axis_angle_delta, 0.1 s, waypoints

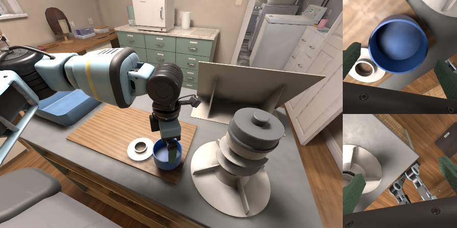R 438 -332 309, 0 0 -100, -57 -82 0, 110. L 443 143 117, -1 0 -100, -81 -58 1, 110. Base. Head 23 42. Camera 206 33 473, 69 28 -67, 38 -92 0

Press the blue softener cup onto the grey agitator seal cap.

right position: 0.0 -0.1 -0.1
left position: -0.1 0.0 -0.6; rotation: 0.94 -0.17 0.31 0.1
base: 0.0 0.0 0.0
head: -0.2 0.0
